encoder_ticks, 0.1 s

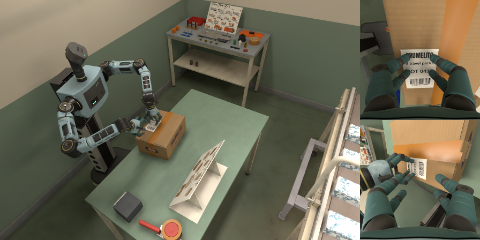R joints 70 53 -62 100 -72 72 -43, 505 -110 246, 8 67 -74, -5 -74 -67, 61, tips 19 -39 132, 19 38 131, -19 38 132, -19 -38 131. L joints 99 15 -103 78 -81 81 56, 519 27 166, 3 -1 -100, 99 -10 3, 38, tips 19 27 131, 19 -27 131, -19 -29 132, -19 27 131. Torso joints 751. Base. Camera 1135 -966 1338, -27 64 -72, 94 33 -6
2850,2647,1347,3185,1224,2862,1555,61,19,-39,132,19,38,131,-19,38,132,-19,-38,131,3175,2217,878,2933,1132,2964,2681,38,19,27,131,19,-27,131,-19,-29,132,-19,27,131,751,0,0,2048

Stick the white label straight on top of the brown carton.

2888,2718,1397,3223,1292,2934,1567,69,19,-43,131,19,43,131,-19,43,131,-19,-43,131,3170,2169,881,2901,1130,2964,2699,37,19,27,131,19,-27,131,-19,-30,132,-19,28,131,751,0,0,2048
